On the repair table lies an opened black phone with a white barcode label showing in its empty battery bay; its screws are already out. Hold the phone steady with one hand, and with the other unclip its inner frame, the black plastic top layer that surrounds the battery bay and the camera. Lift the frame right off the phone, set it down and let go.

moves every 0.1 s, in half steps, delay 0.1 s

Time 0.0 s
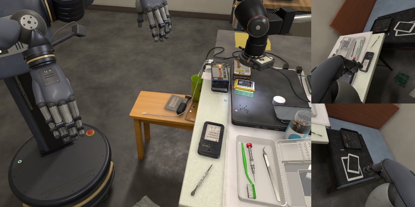C541 R447603357500600500550500413096t515488623i521606624m504606625r487607622l472604602e364547337 L493584434500600500449500586096t515512623i521394624m504394625r487393622l472396602e465550533

hold
Rt507504501i500503499m500501500
Rt537527501i501509496m500509499r500504499
Rt557557487i503525486m500522495r499513495l497504497
Rt549581466i505530479m500538483r497528485l494509493
Rt509585454i504527478m500534480r496530480l490516486
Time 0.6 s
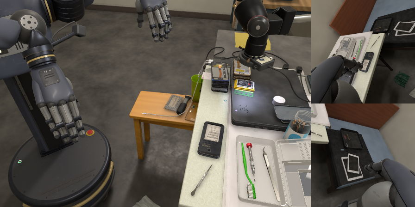C541 R446603357500600500550500413088t554514623i522616620m504617624r487612620l471605602e364547337 L493584434500600500449500586096t515512623i521394624m504394625r487393622l472396602e465550533

Rt484559465i503515485m501521484l491516485
Ri501505495m501508492r498509492l495507493
Rt488509496i501503497m500501499l498502497
Rt496496506i501494506m500476516r500488510l499498501
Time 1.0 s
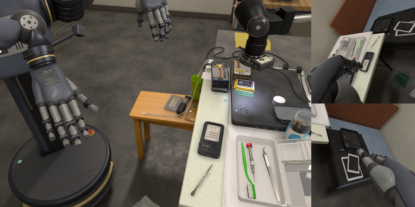C541 R447603357500600500550500413032t563599577i526639602m505652604r483642600l462620590e364547337 L493584434500600500449500586096t515512623i521394624m504394625r487393622l472396602e465550533

Rt491489513i502482514m500419518r503439521l502475513
Rt484483515i502474518m501394478r506402492l511434504
Rt477483512i502480512m501423442r506416449l516424470
Ri501488506r503461440l511453450
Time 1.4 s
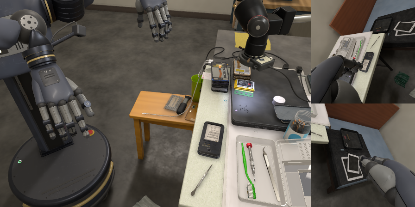C541 R447603357500600500550500413002t553593587i528627613m504592625r485600621l463601603e364547337 L493584434500600500449500586096t515512623i521394624m504394625r487393622l472396602e465550533

Rt491494501l506488462
Rt498498500m500500494l502501485
Rt500498501m500500497
Rt500498500l501500498 Lm500502500
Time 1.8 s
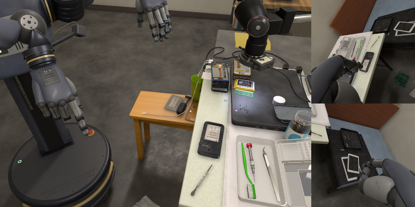C541 R446603357500600500550500413000t533580594i529611622m505540566r490538559l477537556e364547337 L493584434500600500449500586096t515512623i521394624m504394625r487393622l472396602e465550533

Li498500500m500519499r500511501l500502501
Li496500500m500544485r500542494l502524507
Li495500500m502554462r502563467l506554496
Lm502539457r503549448l507560468
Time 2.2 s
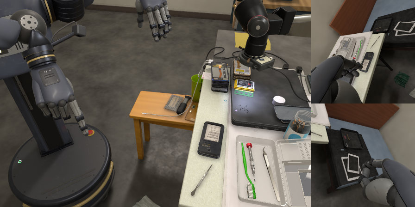C541 R447603357500600500550500413000t533578594i529610622m505540564r490538559l478537554e364547337 L493584434500600500449500586091t515512623i519394624m504418622r487412622l472403606e465550533

Li498500500m502516470l505537455
Ll501510466
Lm500501494
Lt500499500i500501500m500500496r500499495l500499494
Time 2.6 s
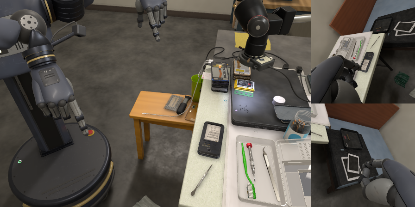C541 R446603357500600500550500413000t533578594i529610622m505540564r490538559l478537554e364547337 L493584434500600500449500586072t515512623i515395624m506456579r490460571l479462566e465550533

R509496502499496496500 L507500494500496500500t500491501i500509501
R522492504498490492500 L518498484499492498500t500486501i500512501
R538488508497482488500 L532498474498486499500t500486499i500515495
R551484512493474483500 L544498464498480499500t500488493i500514489
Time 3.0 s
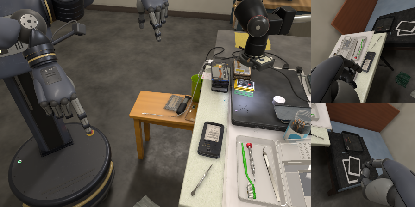C541 R449602357503600499553498415000t533578594i529610622m505540564r490538559l478537554e364547337 L495584433501600500447501585059t515503624i515404625m506456575r490459566l479461560e467550531

R558482514492472481500 L549498461497476497500t500487485i500513483
R560482512494472479500 L548498459497476497500t501490485i501511488
R559482510494472479500 L547496461497476497500t501489489i501510494
R557482510494470479500 L545498462499476496500t500493497i500500501
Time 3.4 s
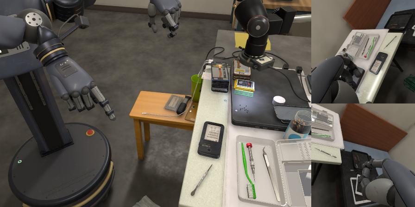C541 R462598360516599496568486428000t533578594i529610622m505540564r490538559l478537554e366549338 L505583425502600498434503575032t516486611i516423609m506456575r490459566l479461560e477548523

R555482511494470479500 L544498464499476496500t500491497i501506498m500500498r500500498l500499499
R553484511494472479500 L542498465497476497500t500498499i500505499m500500499r500501500l500499500
R548486509494472479500 L538498468497478497500t501499499i501505499
R544486508492472479500 L535498471498478494500t501500501i500501501m500500501r500500501e559588431
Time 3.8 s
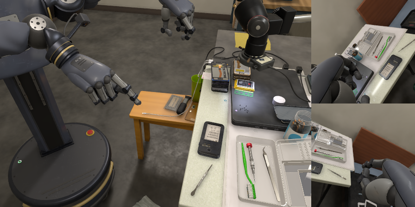C541 R475594362532595497579472446000t533578594i529610622m505540564r490538559l478537554e368552338 L515583417505600497421505561019t516477606i517430607m506456573r490460565l478461559e489553512

R542488507494474479500 L538498472499478496500t500498500i500501500e567642401
R542490507494472481500 L541500469498480499500t501489496i502512495m500500498r500499498l501500498e551638389
R552490508495474483500 L543500462499486498500t500498500i500501500m500500501r499500500l501501500e531588401
R568486511495478483500 L546498457501490498500i499497501m500500501r500500501e520548413
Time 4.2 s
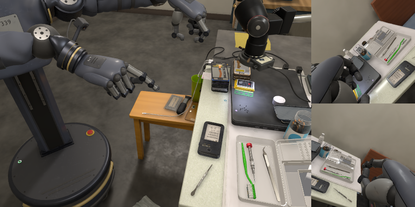C541 R484591364544590500583459462000t533578594i529610622m505540564r490538559l478537554e369556337 L523582411507600496413508549017t517476606i517432607m506456574r490460566l478460560e501578493

R578486517496482487500 L546496457501492496500r500500501l500500501
R580490516497486488500 L545498462499494496500
R570494513497488490500 L537500470499494498500t500501500
R553496509498490492500e536522529 L527498478499494498500
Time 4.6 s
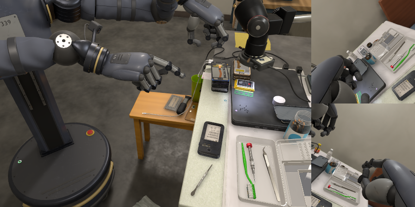C541 R502588367554584505583448479000t533578594i529610622m505540564r490538559l478537554e379559344 L534582401508600496409509541015t517474606i517432607m506456574r490460566l479461560e504585477

R531496506498494494500e522528517 L516498485
R511500503 L506498492
hold
R500500500
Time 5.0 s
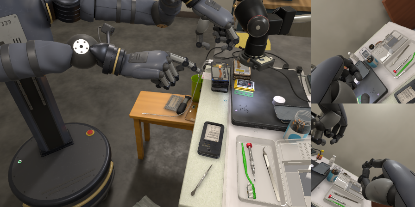C541 R510588369557582507582445484000t533578594i529610622m505540564r490538559l478537554e384562348 L539582398509600496408510539016t517475606i517432607m506456574r490460566l479461560e505586472

hold
R500502500 L498502501
R498508501e499510498 L498508501e500508500
R498518501e499520498 L500518500e499520498
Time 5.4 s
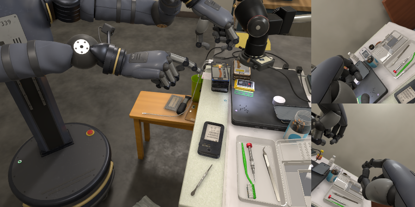C541 R510588369557582507582444484000t533578594i529610622m505540564r490538559l478537554e385563348 L539582398509600496408510539016t517475606i517432607m506456574r490460566l479461560e505586472

R500528500e500528500 L500528500e499528498
R502536499e500534500 L500534500e501532502
R500544500e500542500 L500542500e499536504
R498542501e499542498 L500542500e499536504
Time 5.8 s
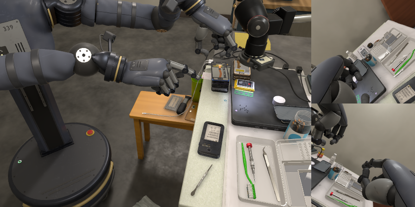C541 R510594369557582507582444484000t533578594i529610622m505540564r490538559l478537554e385569348 L538588398509600496408510539016t517475606i517432607m506456574r490460566l479461560e505592473

R499536498e499536498 L500538500e501534502
R499534498e500536500 L498534501e500536500
R500534500e500534500 L498532501e501536498
R499538502e500538500 L500538500e500538500
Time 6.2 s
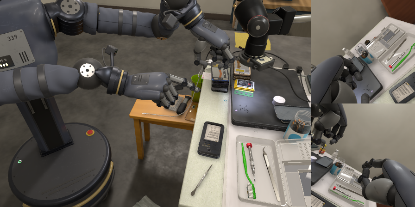C541 R510603369557582507582444484000t533578594i529610622m505540564r490538559l478537554e385578348 L538597398509600496408510539016t517475606i517432607m506456574r490460566l479461560e504600473

R498538501e499538498 L500540500e500538500
R500536500e500538500 L500536500e500536500
R500534500e500536500 L500534500e501536498
R500538500e500540500 L500538500e499540498
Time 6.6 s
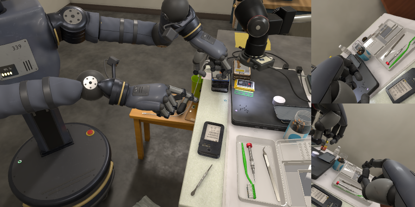C541 R510611369557582507581444484000t533578594i529610622m505540564r490538559l478537554e385586348 L539606398509600496408510539016t517475606i517432607m506456574r490460566l479461560e504608473

R500532500e500534500 L500534500e499536498
R500532500e500530500 L498532499e500530500
R498532501e500530500 L498530501e500530500
R498530501e499532498 L500530500e502532499
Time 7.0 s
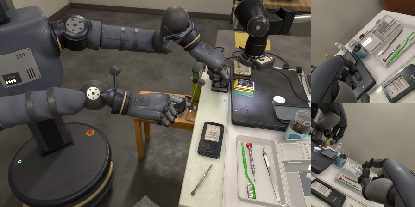C541 R510618369557582507581444484000t533578594i529610622m505540564r490538559l478537554e385593348 L539612398509600496408510539016t517475606i517432607m506456574r490460566l479461560e504616473

R500536500e500536500 L500536500e502536499
R500544500e500544500 L500544500e500544500
R500542500e500542500 L500542500e499542498
R500536500e499538498 L500536500e501536498
